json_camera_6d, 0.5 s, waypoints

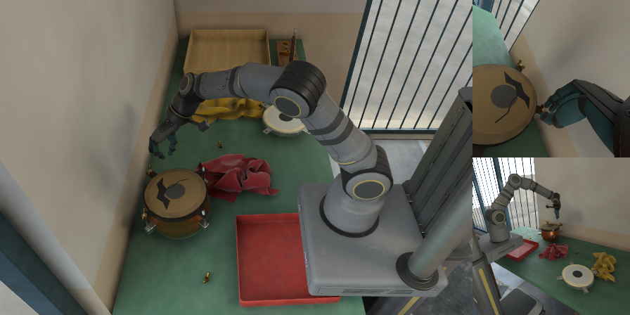R -197 -11 992, -2 66 75, -91 31 -29, 10, tips 13 28 104, 17 51 105, 3 52 105. Base. Camera 945, 0 -69 -73
{"arm": {"position": [-0.197, -0.011, 0.992], "rotation": [0.423, 0.688, -0.589, -0.906, 0.310, -0.289], "gripper": 0.010, "thumb": [0.013, 0.028, 0.104], "index": [0.017, 0.051, 0.105], "middle": [0.003, 0.052, 0.105]}, "base": [0.000, 0.000, 0.000]}

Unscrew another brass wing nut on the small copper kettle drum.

{"arm": {"position": [-0.243, 0.096, 0.908], "rotation": [0.433, 0.686, -0.585, -0.901, 0.317, -0.295], "gripper": 0.012, "thumb": [0.013, 0.027, 0.104], "index": [0.017, 0.051, 0.105], "middle": [0.003, 0.052, 0.104]}, "base": [0.000, 0.000, 0.000]}
